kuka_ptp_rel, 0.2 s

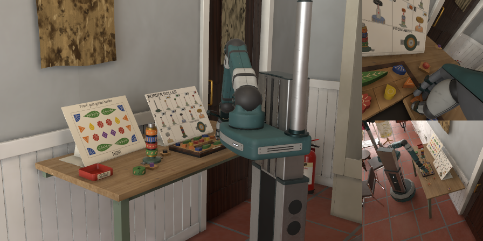R joints 106 53 99 -11 20, -82 -603 41, 18 -12 -98, -52 -85 1, 10, tips 15 33 124, 24 55 125, 7 60 125. Torso joints 736. Base. Camera 859 1552 674, -31 -92 -23, -95 32 0

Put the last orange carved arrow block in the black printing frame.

GRIP(0.0)
SET_index({index_x 0.6, index_y 1.5, index_z 0.3})
